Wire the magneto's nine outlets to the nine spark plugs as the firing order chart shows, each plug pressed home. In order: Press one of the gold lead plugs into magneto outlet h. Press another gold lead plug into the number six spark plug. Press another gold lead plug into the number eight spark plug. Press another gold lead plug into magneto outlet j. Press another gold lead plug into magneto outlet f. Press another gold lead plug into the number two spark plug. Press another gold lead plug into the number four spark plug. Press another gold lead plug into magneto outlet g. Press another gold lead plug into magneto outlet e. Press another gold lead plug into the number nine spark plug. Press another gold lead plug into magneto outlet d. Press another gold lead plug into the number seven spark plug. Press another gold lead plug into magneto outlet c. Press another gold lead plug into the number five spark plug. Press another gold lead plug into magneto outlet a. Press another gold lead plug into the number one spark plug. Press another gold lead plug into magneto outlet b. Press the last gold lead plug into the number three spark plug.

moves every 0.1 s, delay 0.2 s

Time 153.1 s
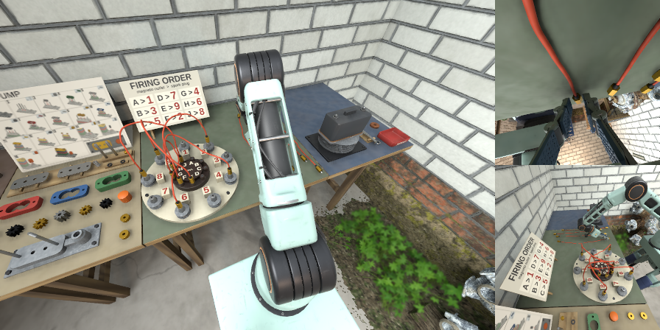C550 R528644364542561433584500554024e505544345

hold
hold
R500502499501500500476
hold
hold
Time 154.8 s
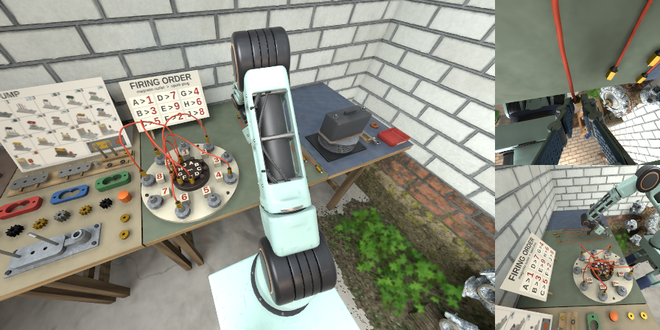C550 R525630360547568443577500564016e505526329

R464475503508480510500
R460482510508480512500
R457487513507480514500
R458491514507481516500
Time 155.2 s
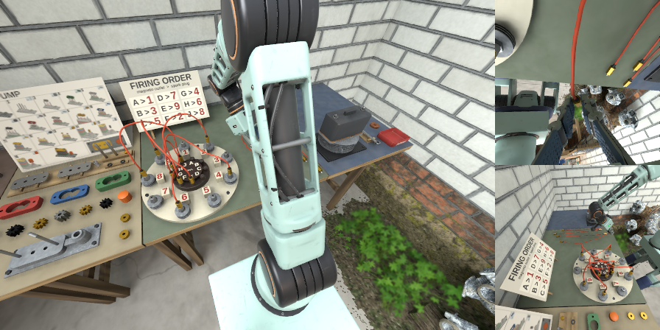C550 R511616360550581469554500584016e505514311

R459494514507482518500
R462496514506483521500
R464498514505484523500
R467500514504485524500
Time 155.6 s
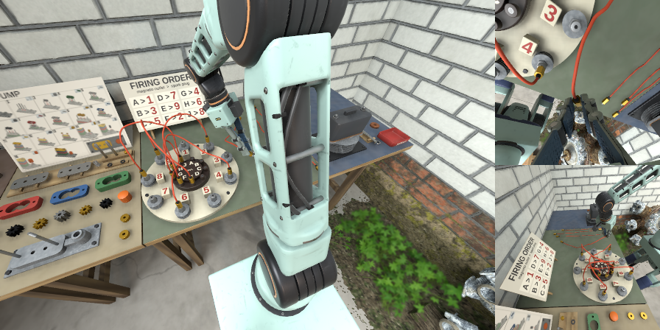C550 R493612366534594490527500596016e508509302

R469502512503485525500
R470504508502484526500
R473505503500484525500
R475506495498483524500
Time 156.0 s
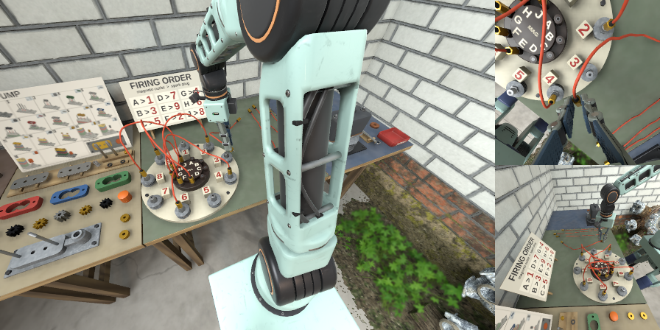C550 R478613371500600500504500600016e513507298

R477507488496481523500
R482509482495481521500
R485509479495482519500
R487509478495484516500
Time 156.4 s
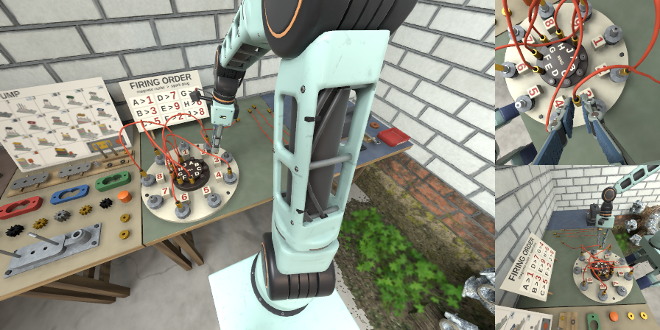C550 R469615369470595493480500598016e516508300

R488508479494486512500
R490510482494488510500
R491510485496490508500
R494510489497494505500
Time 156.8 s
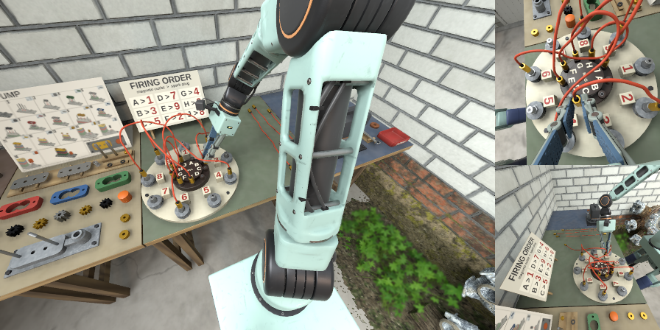C550 R462619359451584475454500589016e521512309

R495510493498497503500
R497507497
hold
hold
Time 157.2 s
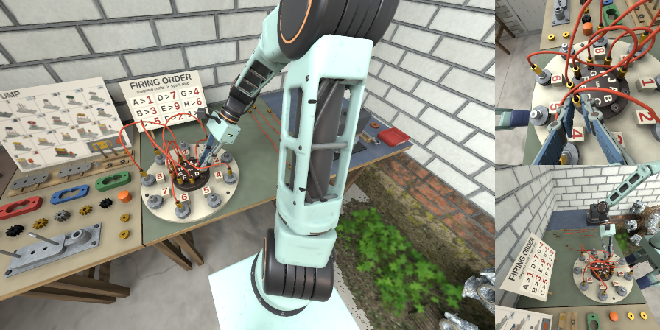C550 R459623355448578467447500585016e522514314

hold
hold
hold
hold
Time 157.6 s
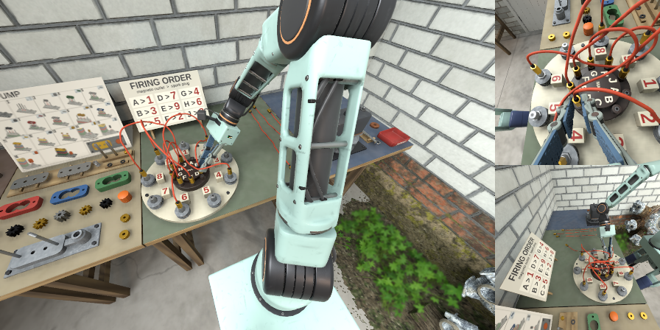C550 R459624355448579467447500585016e522514314

hold
R500503499
R500505498
R500506499500500499500
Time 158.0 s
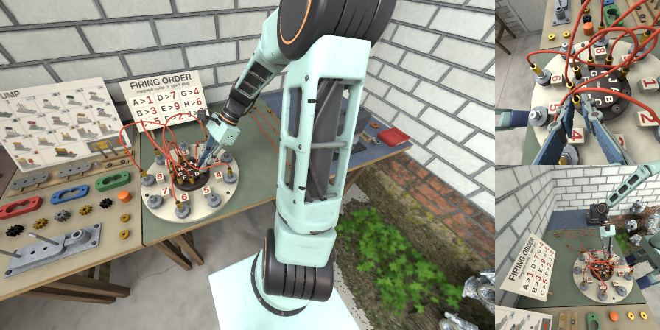C550 R459624355448579467447500585016e522514314

R501506500
R500507500
R500509499
R500511499501500499500
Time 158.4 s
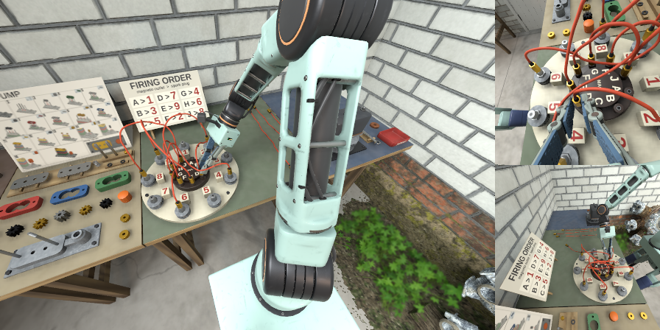C550 R460626354448579467447501585016e522515316

R500513499502500498500
R500515499
R501514500501500497500
R501515500
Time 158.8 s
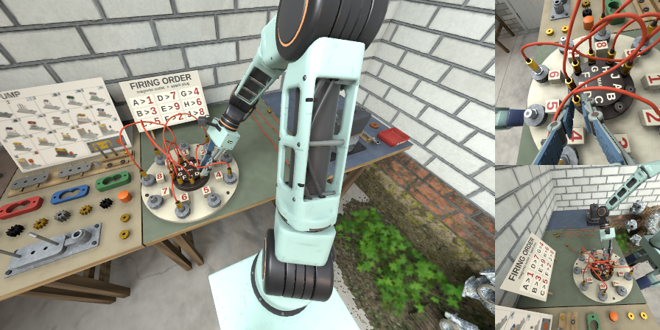C550 R459629355448579468447499585016e521515317

hold
hold
R500506499500500498500
R501500499500500499500
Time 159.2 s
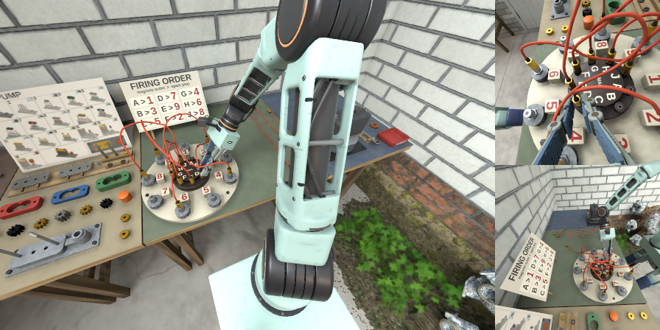C550 R459629355448579468447499585016e521516317

R501498499
hold
hold
R500500500500500500500
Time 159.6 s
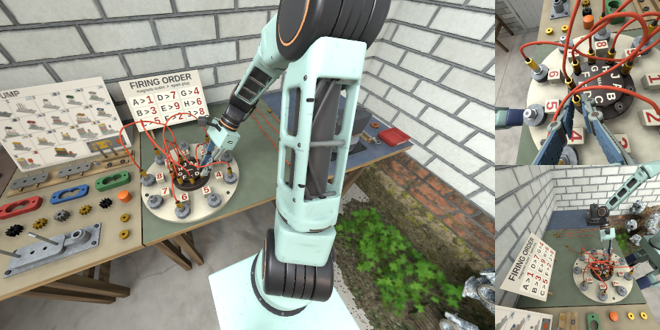C550 R460629354449580468447499585016e522515316

hold
hold
hold
R501500500500500500510
R500500500500500500508
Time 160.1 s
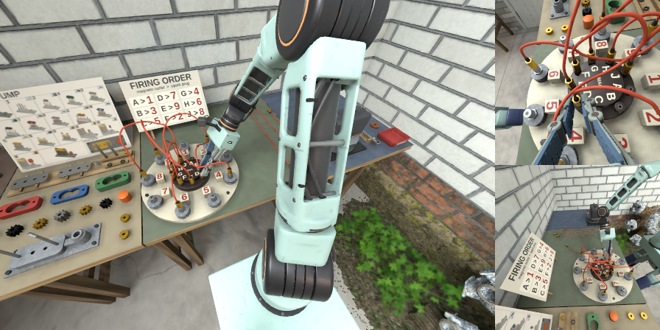C550 R459629354449580468447499585016e521515316

hold
hold
hold
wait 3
R503497501
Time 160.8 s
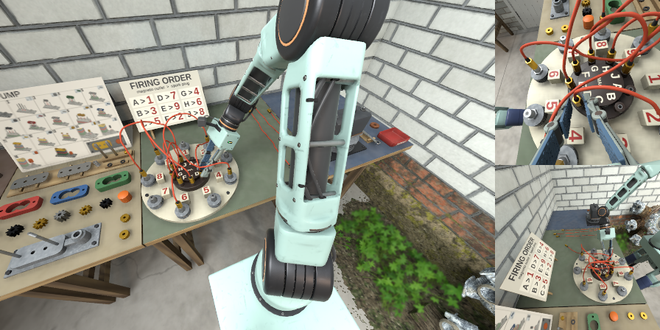C550 R459629354449580468447499585024e521515316

R508489505500499499500
R513482513501499497500
R516479521504498493500
R517481530507497489500
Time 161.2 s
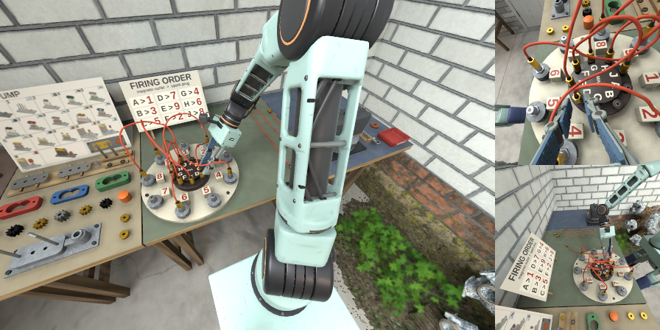C550 R463624357451581469446500584024e522514314

R516487539510495485500
R513494545512494483500
R509500549513494482500
R505504551514493482500
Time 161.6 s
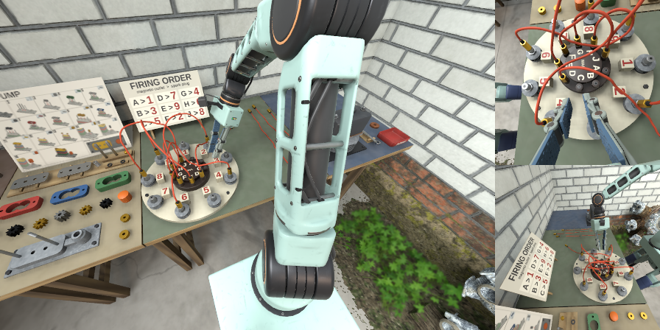C550 R470618373471593478441500580024e518514314

R503507552515493483500
R502509553515493483500
R501510554516493484500
R499511553516493485500
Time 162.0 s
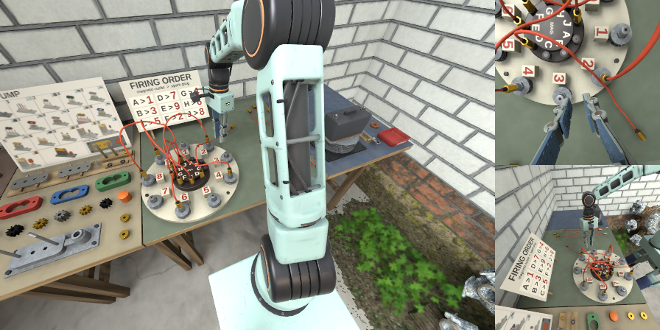C550 R472620396497600497433501574024e508521323

R499511552516493485500
R498511550517493485540
R495510544517493485540
R491509534517493486540
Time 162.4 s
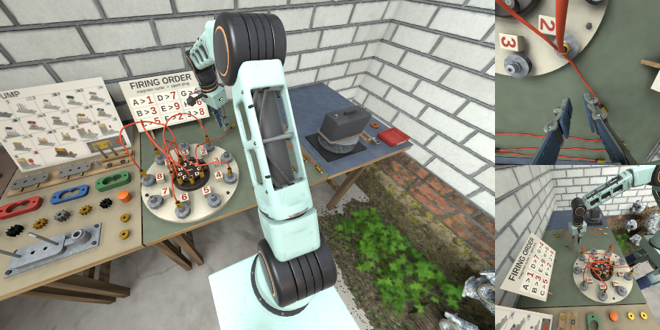C550 R472625418519596520426501567026e497530330

R488508522517492488540
R487507512515493489540
R488509506512494491528
R491513504509495494500
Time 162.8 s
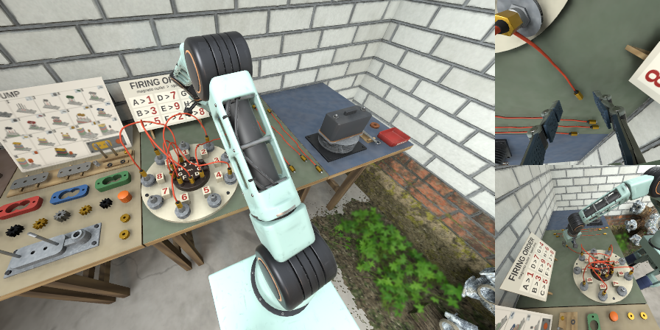C550 R467627429533583544420500560076e484534329

R496514503506497497500
R499511503503499498500
hold
R500502500
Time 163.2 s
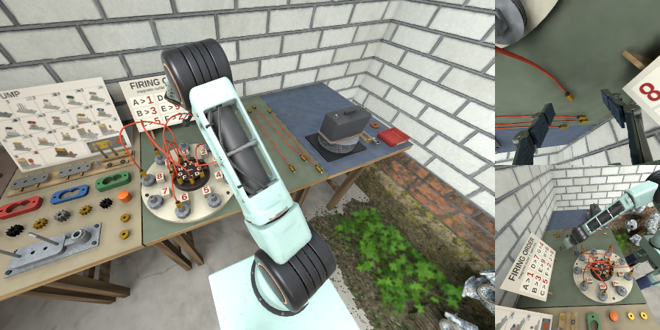C550 R465632431536577553417500556090e479536327

hold
hold
R507500500500496501460
R515501499500492501460
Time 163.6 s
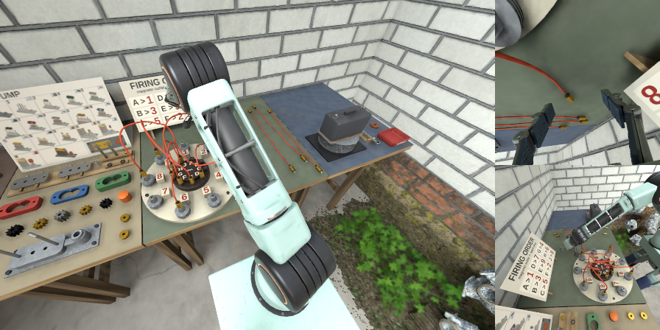C550 R465633431536576553417500556090e478537327

R521504500500491500460
R521508503499491500460
R517512507499493500461
R513513509
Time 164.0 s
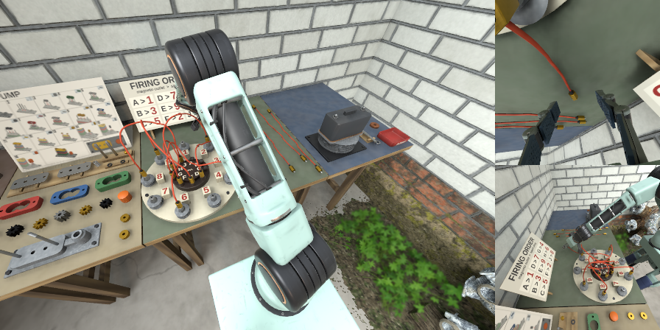C550 R473635432529577558411500545058e484532326

R507513509500499500500
R504510508
R504509507
R504510507
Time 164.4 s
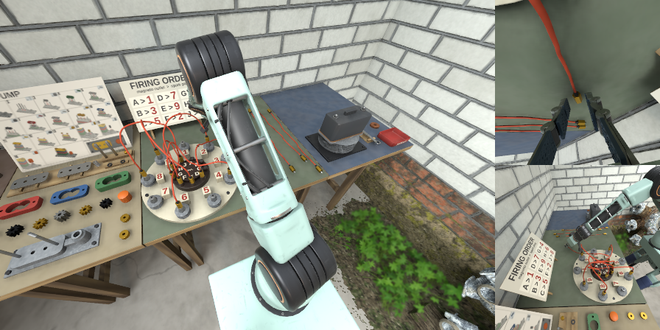C550 R477640435527577558409500542032e485534329

R502509506
R501507504
R500504501
hold
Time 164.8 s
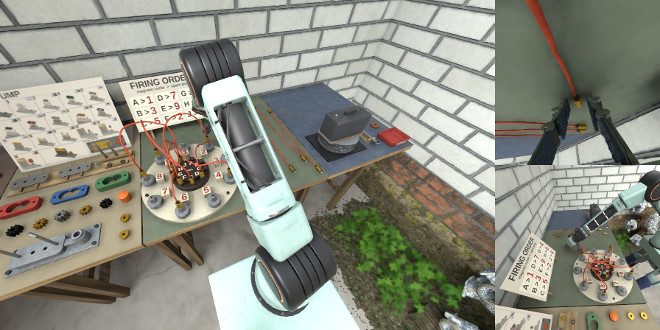C550 R478644438527577558409500542032e484537331

R500502500
hold
R500502500500500500490
R500502500500500500490
R500502500500500500490
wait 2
R500502500499500500490
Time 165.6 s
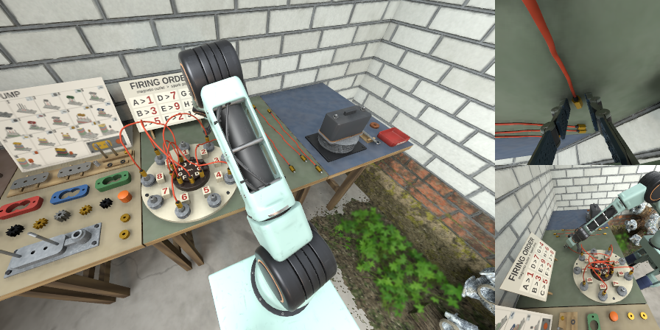C550 R478644438527576559409500542032e484538332

R500501500499500500478
hold
hold
hold
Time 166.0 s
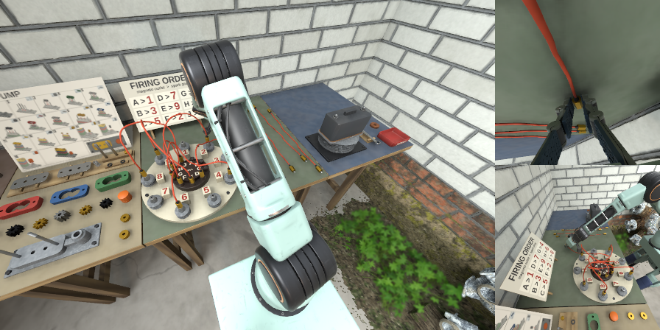C550 R478644438527577558409500542017e484538332

hold
hold
hold
hold
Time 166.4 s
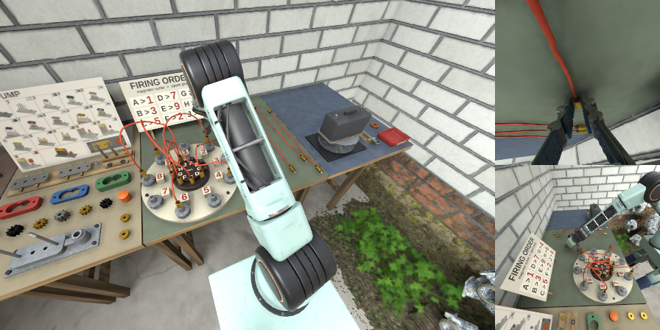C550 R478644438527577558409500542016e484538332

R501491496499501501500
R503480490497504502500
R505470482495508503500
R508467475493511504500
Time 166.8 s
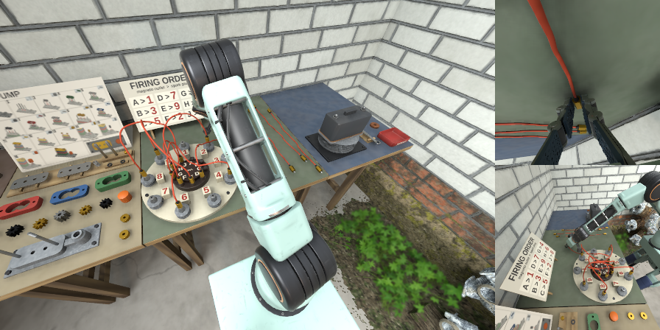C550 R478643437527577558409500542016e485536331

R510463466491514505500
R513458459489518507500
R514456453488520509500
R514456450488521510500
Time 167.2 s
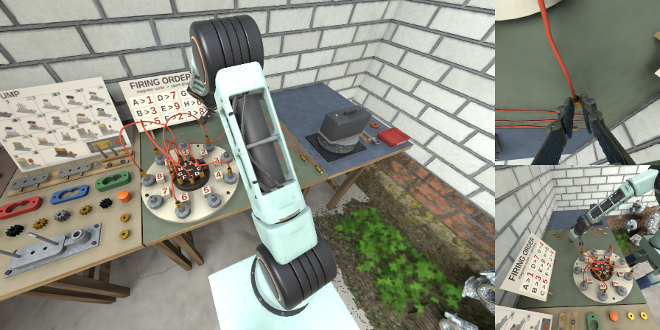C550 R482627424530585543419499558016e495524323

R513458450490523510500
R510459450491525510500
R506461450493527509500
R503464451495529508500
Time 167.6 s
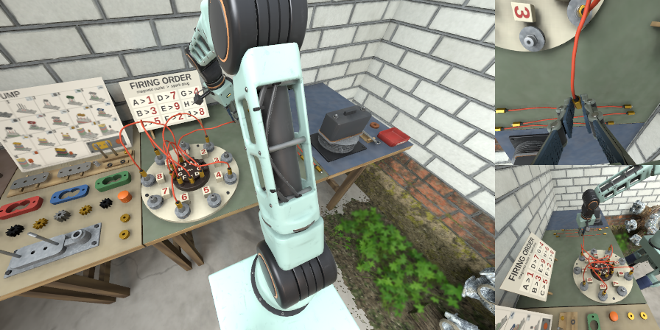C550 R488608402526594521442498582016e504514310

R499468453497531506500
R495472455498533503500
R491477458498534501500
R487481461498535499500
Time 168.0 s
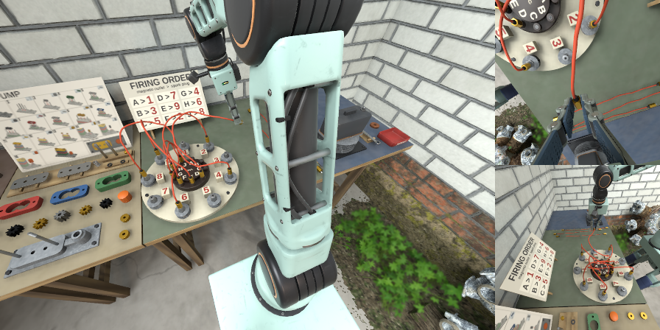C550 R488593381521598505482498598016e508508298

R484485464498536497500
R480487466498536496500
R474488469498536496500
R469488472498535497500
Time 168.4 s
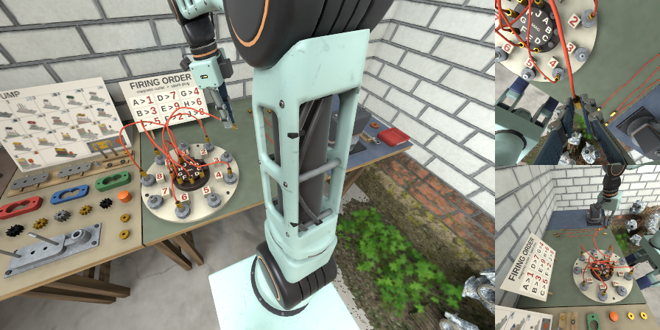C550 R482585364522597492535500594016e507506293

R465488474498535499500
R461487475499535500500
R458487478500533501500
R454487480501533501500
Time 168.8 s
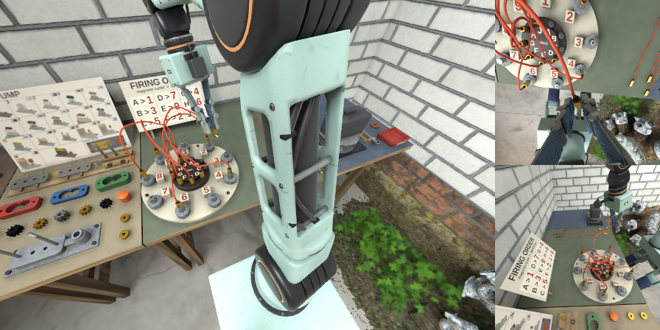C550 R468579352518596479577500563016e504507294

R455488483501530501500
R455489484501529501500
R454489486502528501500
R451488487503528501500
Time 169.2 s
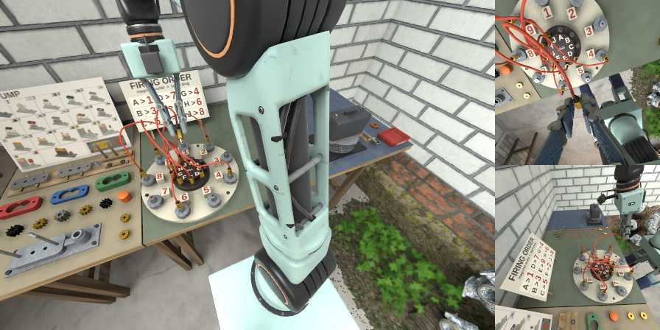C550 R449574343506596474598499521016e500508294

R447489487505529500500
R445491487506530500500
R445495485508530499500
R449501485510529496500
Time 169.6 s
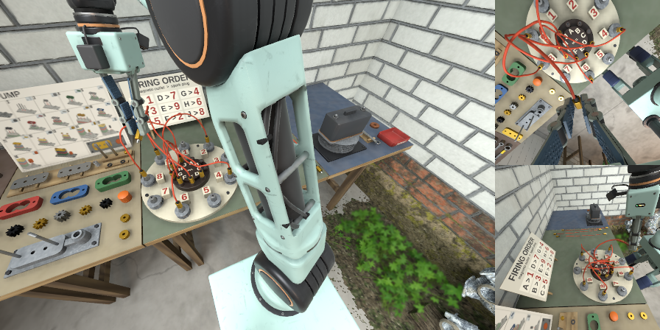C550 R426569337496598480597499477016e493510293

R455512484514527492500
R463525484518524489500
R481539486521516485500
R497549488523508482500
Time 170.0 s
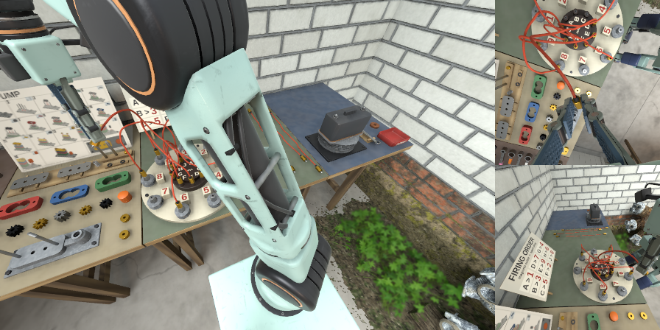C550 R405571331501600499580498439016e479515290

R510553491522501481500
R517552493520497482500
R519547495518495484500
R518543495516495486500
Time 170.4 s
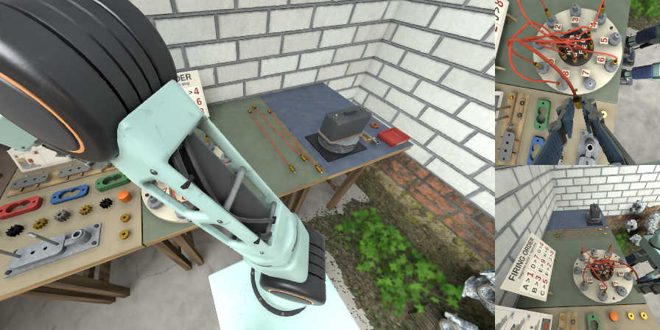C550 R405593326528591530573500432016e468519280

R516539496513496488500
R513533498511497491500
R511528499509497493500
R509524499508498494500
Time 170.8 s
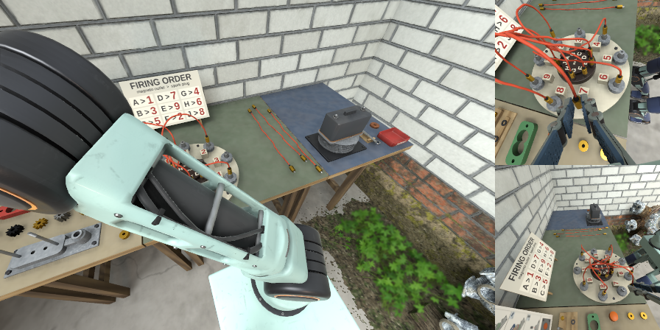C550 R412611324542575551577500437016e461525273

R506519500505499496500
R505515501503499497500
R503508500
hold
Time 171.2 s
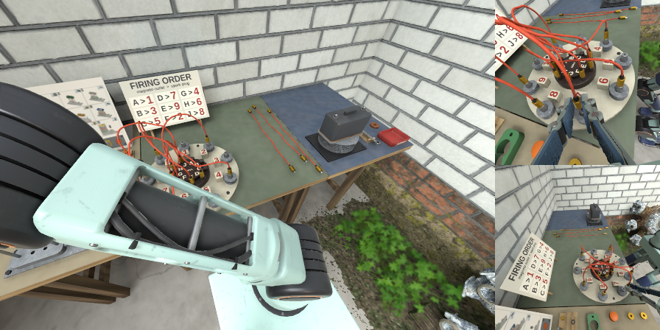C550 R416621324546565560579500439016e456529270

hold
hold
R499503500
R499505500
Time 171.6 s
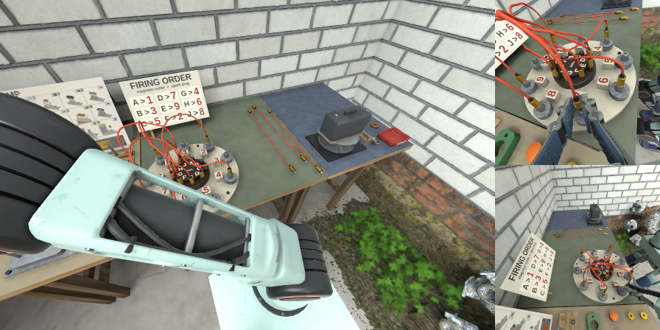C550 R416623324547564561579500439016e456529270

R500506500
R500506500
R500507500
R500509500
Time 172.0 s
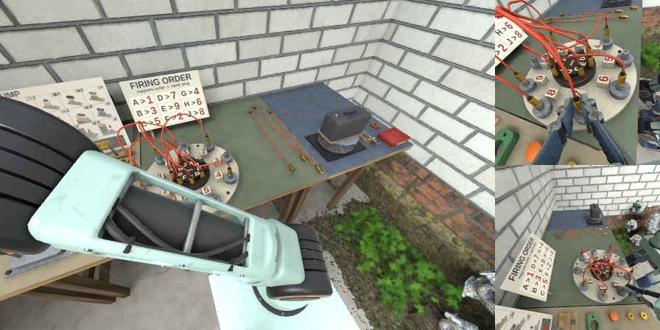C550 R416625324547564561579500439016e455530270

R500512500499500501500
R501515500497500502500
R501518500
R501520499496500502500
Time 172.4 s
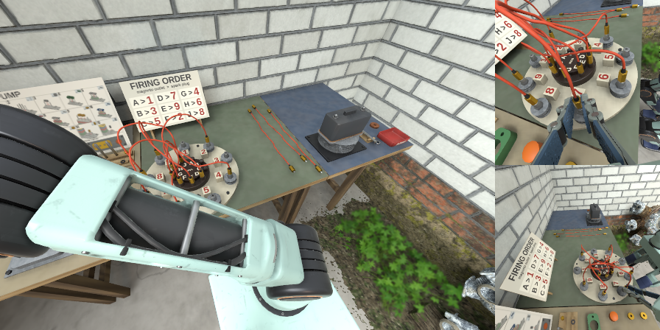C550 R416627324546564561579501439016e453531270

R500519499
R500516499
hold
hold
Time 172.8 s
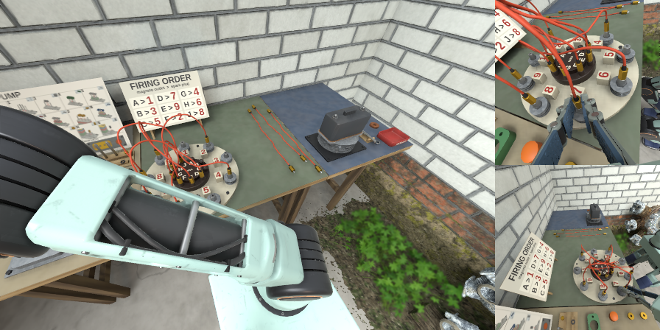C550 R415628324546565561579502439016e453532271

R500507500497500500500
R500499500498500499500
R500497500499500499500
R500497500500500500500
hold
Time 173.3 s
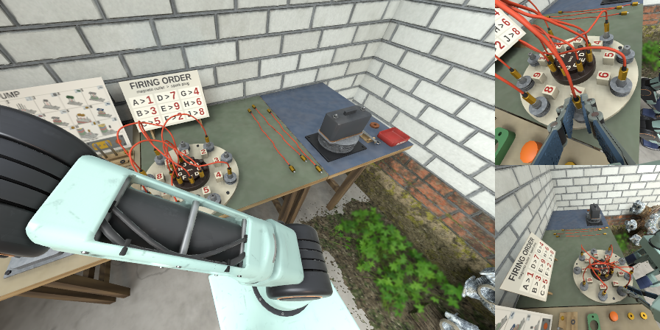C550 R416628324547565560579500439016e454531270

hold
R500500500500500500500
hold
hold
hold
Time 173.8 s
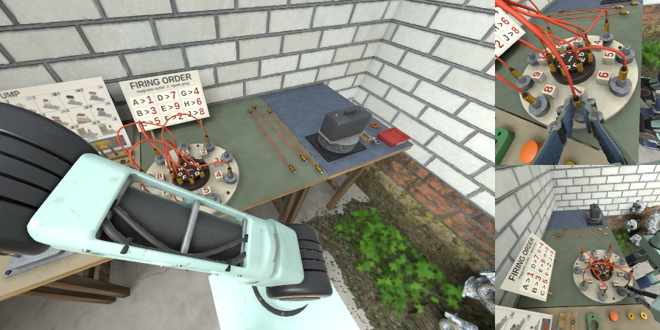C550 R416628324546565560579500439016e454531270

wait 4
R500500500500500500510
R500500500500500500508
hold
hold
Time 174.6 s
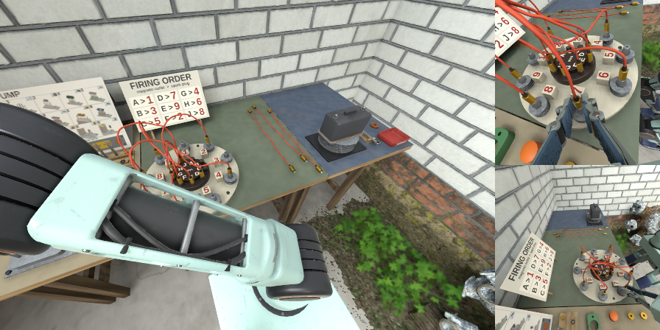C550 R416628324547565560579500439026e454531270

R499498499
R494491494
R487481489499500501500
R481469488497500502500
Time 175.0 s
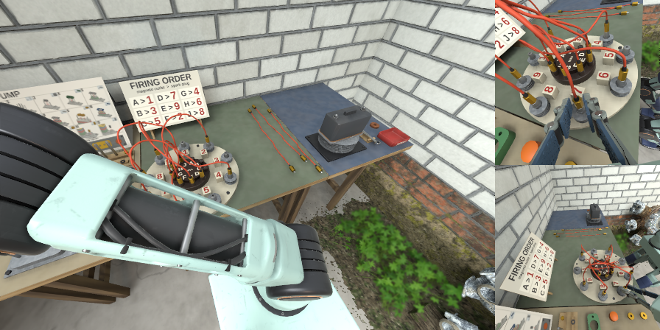C550 R416627324547565560579500439024e454531270

R477460490496500503500
R473453493495501504500
R470447495494501505500
R470444498493500506500
